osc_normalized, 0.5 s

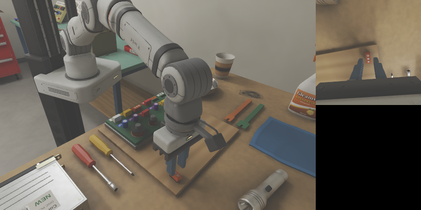R 671 -400 61, 0 0 -100, -45 -89 0, 25. Camera 743 -713 443, -30 77 -55, 92 38 2

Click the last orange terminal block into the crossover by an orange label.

[-0.007, 0.004, -0.119, 0.000, 0.001, 0.012, 0.55]
